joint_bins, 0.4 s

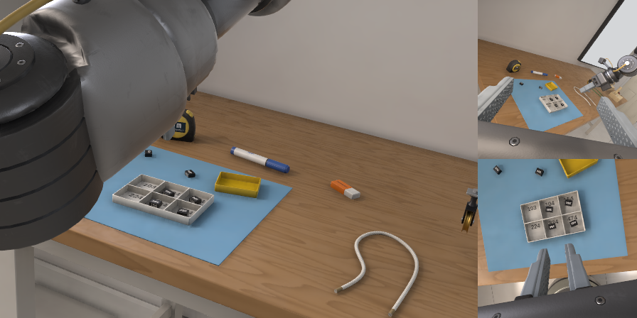R joints 109 13 -110 95 -67 -3 -8, 609 -89 170, 36 5 -93, 0 -100 -6, 21. L joints 13 46 24 125 -62 8 -89, 508 321 288, 67 -74 -7, -69 -66 31, 110. Torso joints 746. Camera -209 -501 536, 87 29 -41, 36 -92 11

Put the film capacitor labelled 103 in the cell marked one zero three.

98 85 103 30 138 138 118 49 128 128 128 128 128 128 128 255 128
